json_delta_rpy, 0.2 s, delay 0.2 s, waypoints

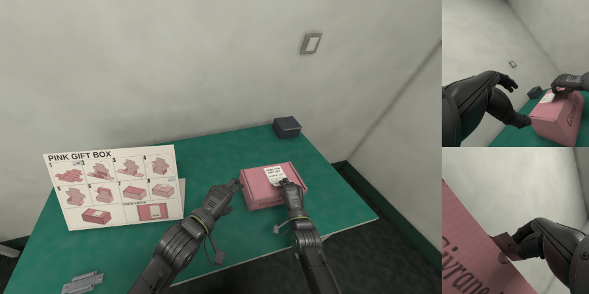R 497 -237 110, 87 -8 -49, 49 18 85, 0, tips 13 37 104, 20 46 105, 6 45 105, -9 36 47, -18 36 43. L 384 -40 219, 53 -49 -70, -62 34 -71, 62, tips 13 -2 105, 20 -76 105, 5 -77 105, -8 -34 55, -18 -33 50. Base. Camera 132 0 682, 70 0 -71, 0 -100 0

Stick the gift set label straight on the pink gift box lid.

{"right": {"position": {"x": 9.5, "y": 3.3, "z": 1.7}, "rotation": {"roll": -5.8, "pitch": 26.4, "yaw": -1.3}, "thumb": {"thumb_x": -0.2, "thumb_y": -2.9, "thumb_z": 0.4}, "index": {"index_x": -0.3, "index_y": 2.1, "index_z": 0.0}, "middle": {"middle_x": 0.6, "middle_y": 2.8, "middle_z": 0.3}, "ring": {"ring_x": -0.3, "ring_y": -0.6, "ring_z": -0.1}, "little": {"little_x": 0.3, "little_y": 0.0, "little_z": -0.1}}, "left": {"position": {"x": 0.0, "y": 0.7, "z": 0.0}, "rotation": {"roll": -0.1, "pitch": -0.1, "yaw": -0.1}, "grip": 0.77, "index": {"index_x": 0.0, "index_y": -0.1, "index_z": 0.0}, "middle": {"middle_x": 0.3, "middle_y": 0.3, "middle_z": -0.2}, "ring": {"ring_x": 0.0, "ring_y": 0.0, "ring_z": -0.6}, "little": {"little_x": 0.3, "little_y": 0.0, "little_z": -1.3}}, "base": {"forward": 0.1, "left": 0.0, "turn_left": 0.0}}
